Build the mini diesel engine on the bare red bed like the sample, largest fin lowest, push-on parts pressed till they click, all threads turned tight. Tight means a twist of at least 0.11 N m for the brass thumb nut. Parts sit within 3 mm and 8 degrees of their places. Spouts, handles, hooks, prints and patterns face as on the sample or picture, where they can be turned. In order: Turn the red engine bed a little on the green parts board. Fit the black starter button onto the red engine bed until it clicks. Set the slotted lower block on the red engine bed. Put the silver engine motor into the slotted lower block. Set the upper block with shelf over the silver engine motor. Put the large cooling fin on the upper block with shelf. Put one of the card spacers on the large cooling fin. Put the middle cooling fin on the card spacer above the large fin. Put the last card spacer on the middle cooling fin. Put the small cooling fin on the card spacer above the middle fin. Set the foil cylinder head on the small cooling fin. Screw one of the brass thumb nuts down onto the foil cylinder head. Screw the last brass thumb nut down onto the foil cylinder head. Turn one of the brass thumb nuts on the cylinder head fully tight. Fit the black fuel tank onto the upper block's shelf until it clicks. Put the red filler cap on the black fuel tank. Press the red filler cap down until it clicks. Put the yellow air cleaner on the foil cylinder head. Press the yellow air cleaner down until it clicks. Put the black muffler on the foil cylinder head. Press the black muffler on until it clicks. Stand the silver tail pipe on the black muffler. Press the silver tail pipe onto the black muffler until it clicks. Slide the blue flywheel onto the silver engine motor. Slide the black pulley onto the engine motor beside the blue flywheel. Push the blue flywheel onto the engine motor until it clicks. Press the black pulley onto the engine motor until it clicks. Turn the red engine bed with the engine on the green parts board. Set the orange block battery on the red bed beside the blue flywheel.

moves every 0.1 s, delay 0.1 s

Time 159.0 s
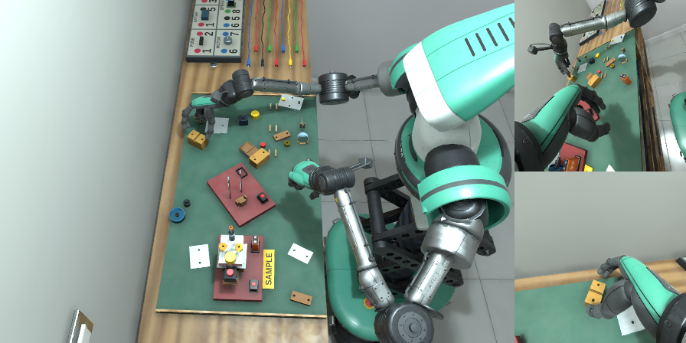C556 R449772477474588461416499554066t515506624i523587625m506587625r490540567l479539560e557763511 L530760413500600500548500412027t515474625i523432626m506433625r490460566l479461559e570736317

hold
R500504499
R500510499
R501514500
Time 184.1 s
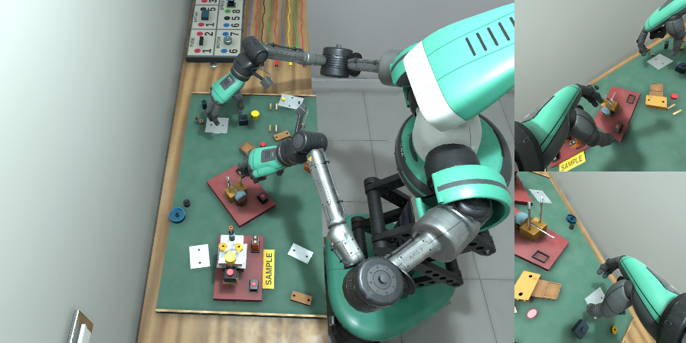C556 R473759481499600500412499452063t515508625i524586625m506585625r490540566l478539559e559751528 L502748422504599515598499482063t515492625i524415626m506415625r490460565l479461559e553717330

L510501517498531501500t500502500m500498500
L508505517499531501500
L506508517499531501500e495506506
L504510517499531502500
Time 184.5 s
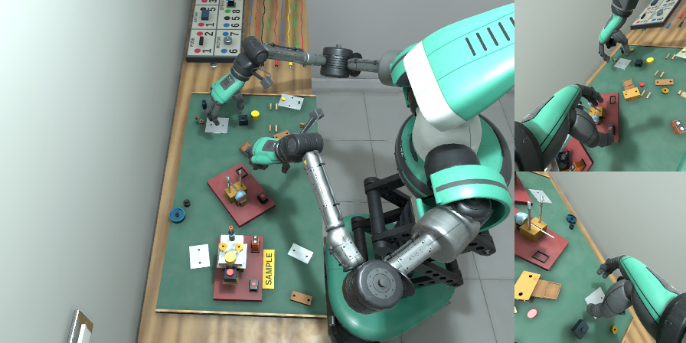C556 R473759481499600500412499452063t515508625i524586625m506585625r490540566l478539559e559751528 L506749428508599510581499441066t515494625i524413625m506413625r490460566l479461560e552720332

L503510518499531502500
L502510518499531502500
L500510518499531502500
L498510518499531503500
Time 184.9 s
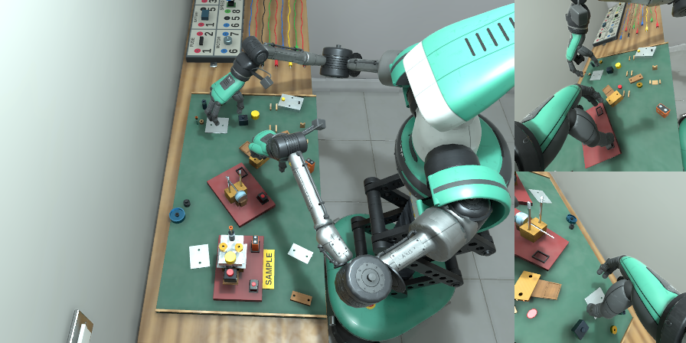C556 R473759481499600500412499452063t515508625i524586625m506585625r490540566l478539559e559751528 L507753435509599504548499412066t515494625i524413625m506413625r490460566l479461560e547724338

L497510518499531503500
L497510517500531503500
L496510517500531502500e488506531
L494509517500531502500e488503534
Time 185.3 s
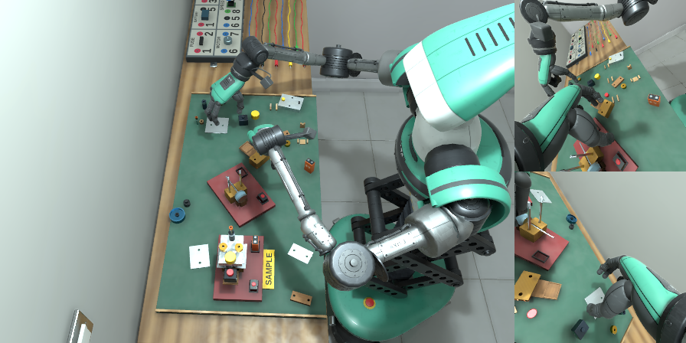C556 R473759481499600500412499452063t515508625i524586625m506585625r490540566l478539559e559751528 L506757442507600500506500400066t515494625i524413625m506413625r490460566l479461560e542728350

L493509517500531503500
L492510516501531503500
L492509516501531503500
L492511516501531502500
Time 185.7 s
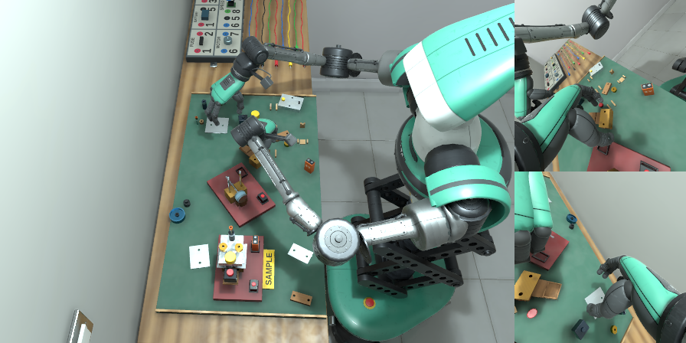C556 R473759481499600500412499452063t515508625i524586625m506585625r490540566l478539559e559751528 L503761449504600499463501407066t515494625i524413625m506413625r490460566l479461560e538729367

L490517518501528502500
L489523519501523502500
L493524513501514502500
L497521506
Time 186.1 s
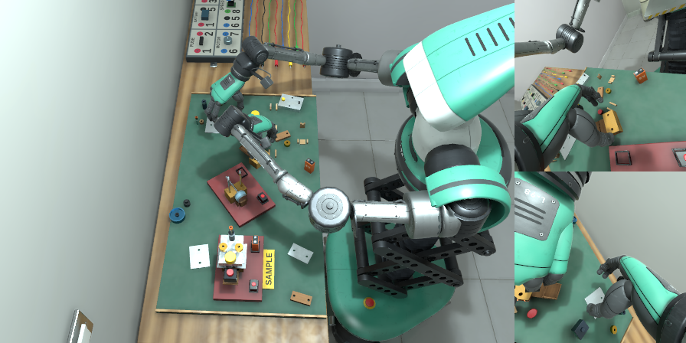C556 R473759481499600500412499452063t515508625i524586625m506585625r490540566l478539559e559751528 L499769457502600500432501427066t515494625i524413625m506413625r490460566l479461560e538729386

L499512500
hold
hold
L500500500
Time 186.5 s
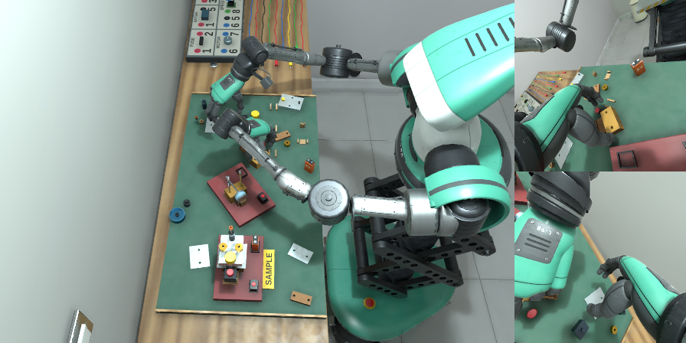C556 R473759481499600500412499452063t515508625i524586625m506585625r490540566l478539559e559751528 L498773457501600500430501428066t515494625i524413625m506413625r490460566l479461560e538730386

hold
hold
hold
hold
L500504500
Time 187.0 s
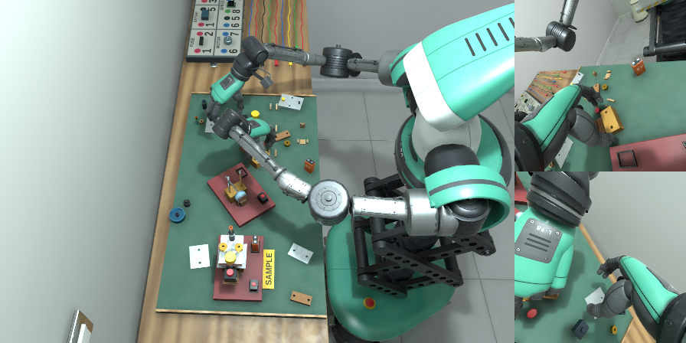C556 R473759481499600500412499452063t515508625i524586625m506585625r490540566l478539559e559751528 L498773457501600500430501428066t515494625i524413625m506413625r490460566l479461560e538730386

L499509500499501500500
L499513501e502500504
L500513501500501500500e500499502
L500512500
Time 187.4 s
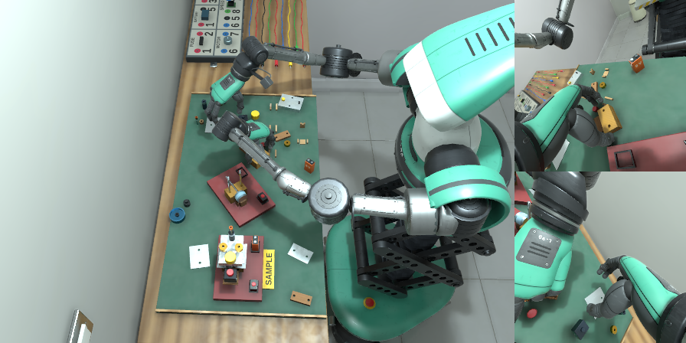C556 R473759481499600500412499452063t515508625i524586625m506585625r490540566l478539559e559751528 L498778458501600500429500429066t515494625i524413625m506413625r490460566l479461560e538731388

L500511499
hold
hold
hold
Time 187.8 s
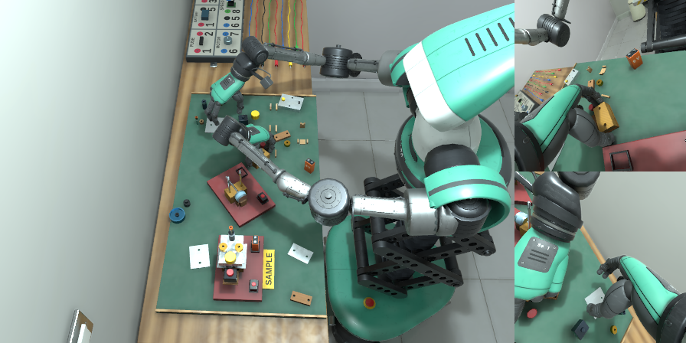C556 R473759481499600500412499452063t515508625i524586625m506585625r490540566l478539559e559751528 L498781457501600500429501429066t515494625i524413625m506413625r490460566l479461560e538732387

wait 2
L500500500t500496500i500505500m500505500
hold
Lt500496500i500505500m500505500
Lt500497500i500505500m500505500
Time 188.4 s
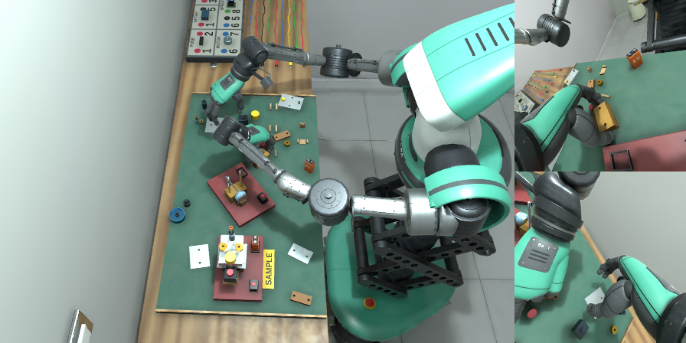C556 R473759481499600500412499452063t515508625i524586625m506585625r490540566l478539559e559751528 L498781457501600500429501429058t515490625i524418625m506417625r490460566l479461560e539732388

Lt500496500i500505500m500505500
Li500505500m500505500
Lt500500499i500501500m500501500
Lt500494499i500502499m500502499r500500499l500500499
Lt501486499i499505499m500504499r500500497l500500497
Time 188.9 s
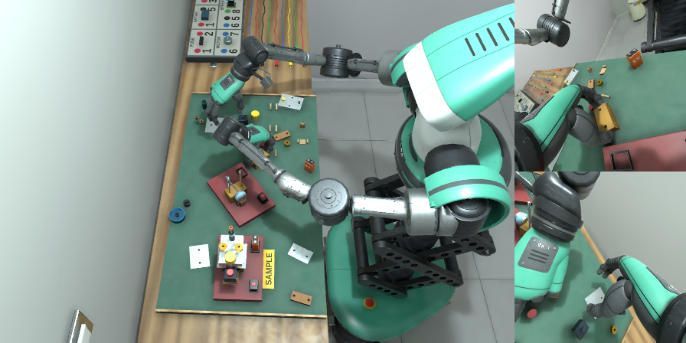C556 R473759481499600500412499452063t515508625i524586625m506585625r490540566l478539559e559751528 L498781457501600500429501429054t515490624i524421626m506421625r490460566l479461560e539732388

Lt501483498i499507499m500507498l501500497
Lt501484499r500500497
Lt501483498i500510499m500509498r500500497l501499498
Ll501500498
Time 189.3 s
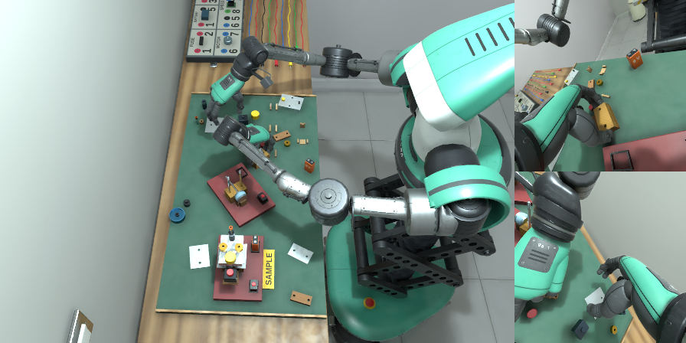C556 R473759481499600500412499452063t515508625i524586625m506585625r490540566l478539559e559751528 L498781457501600500429501429052t515487624i523421625m506421625r490460562l479461557e539732388

Lr500500497l500500498
Li499509499r500500497l500500498
L501496500e499494500
L501491500r500499498l500499498e498490499
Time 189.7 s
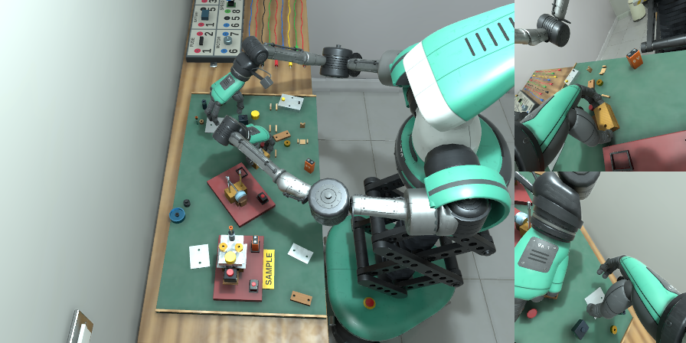C556 R473759481499600500412499452063t515508625i524586625m506585625r490540566l478539559e559751528 L498780457501600500429501429051t515488624i524422625m507421625r490460559l479460554e538731387

L500481500
L500472499
L499466498500495500500r499499499l500499498
L498466495500486500500
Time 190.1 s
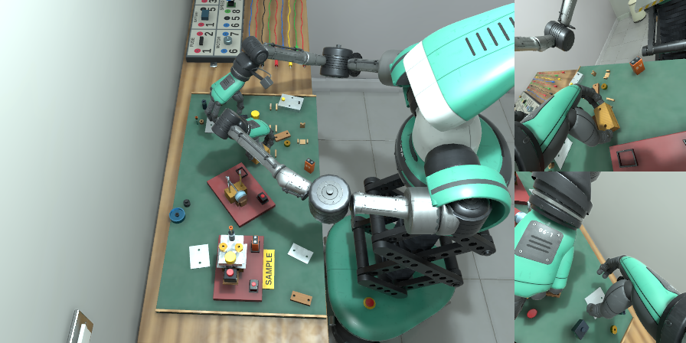C556 R473759481499600500412499452063t515508625i524586625m506585625r490540566l478539559e559751528 L498770457501600500431500428051t515488624i524422625m507421625r490459557l479459552e538726386

L498471494500478500500e497489468
L498477494500472500500r500499499e498491463
L498483495500470499500e501492463
L497485494500469500500
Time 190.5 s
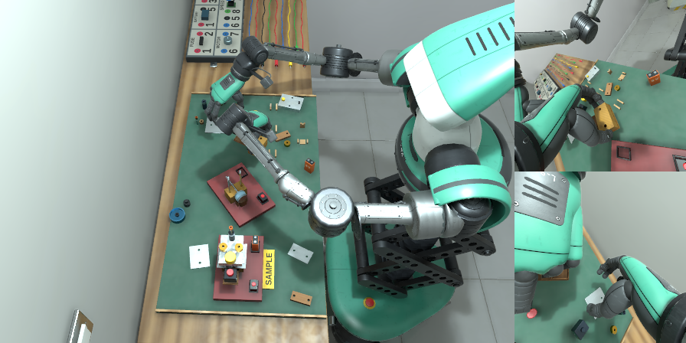C556 R473759481499600500412500452063t515508625i524586625m506585625r490540566l478539559e559751528 L497761455501600499461500408051t515488624i524422625m507421625r490458556l478458551e537722372

L497485494500469500500
L497486493500469500500
L497486492501470500500
L496487491501470500500
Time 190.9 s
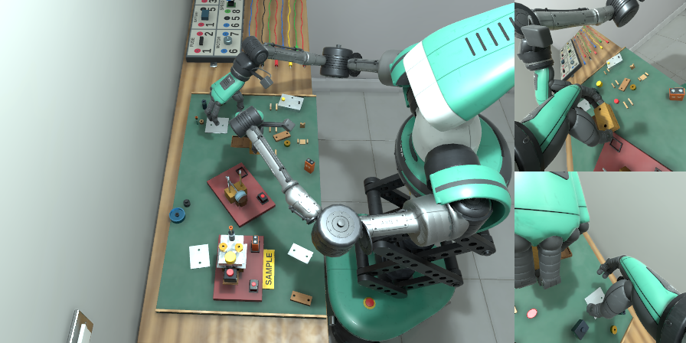C556 R473759481499600500412499452063t515508625i524586625m506585625r490540566l478539559e559751528 L495755452501600499504499400051t515488624i524422625m507421625r490458556l478458551e539718360

L496488491500469500500e507481480
L496489491500469500500e507477484
L495489490500469500500
L495490489500469500500
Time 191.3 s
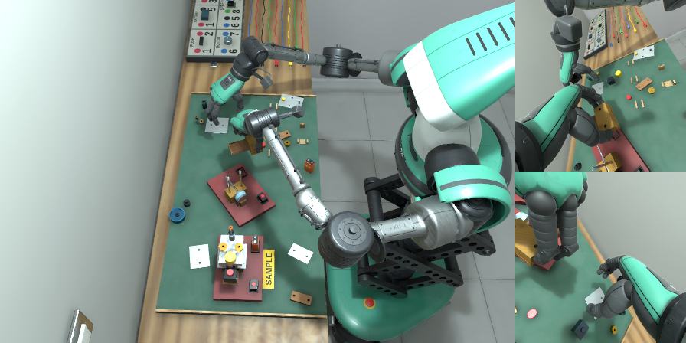C556 R473759481499600500412500452063t515508625i524586625m506585625r490540566l478539559e559751528 L493751448501600499546499411051t515488624i524422625m507421625r490458556l478458551e542710352

L494490489500469500500
L494491488500469500500
L494492488500469500500
L494493488500469500500e504482502
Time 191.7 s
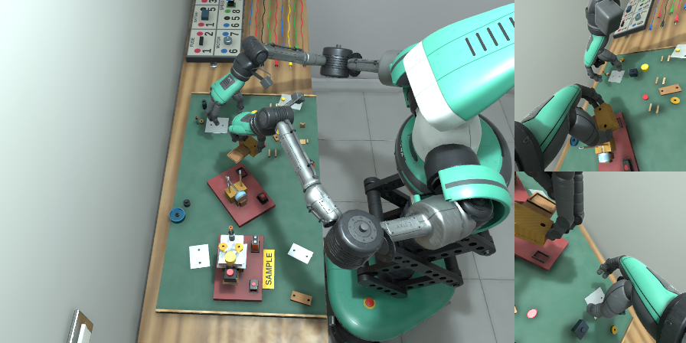C556 R473759481499600500412499452063t515508625i524586625m506585625r490540566l478539559e559751528 L491747443500600500579499439051t515488624i524422625m507421625r490458556l478458551e544704350

L494495488500469499500
L494494487500469500500
L494495487500469500500
L493495487500470500500
